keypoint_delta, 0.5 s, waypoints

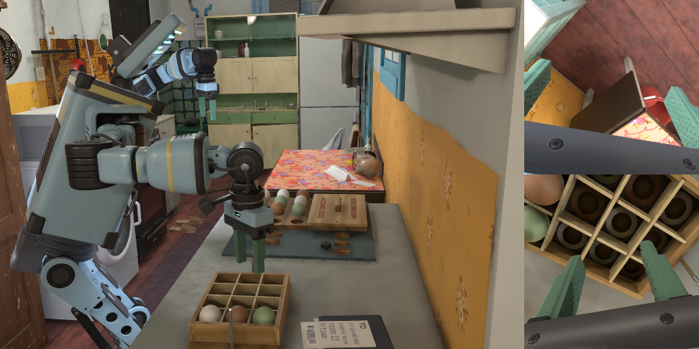R -40 425 925, 0 100 -1, -58 0 82, 54. L -209 245 1830, 0 100 0, -42 0 91, 110. Base. Camera 540, -1 25 97, 100 3 0

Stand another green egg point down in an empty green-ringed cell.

R547501685497500499505500505 L500500500 B500500500
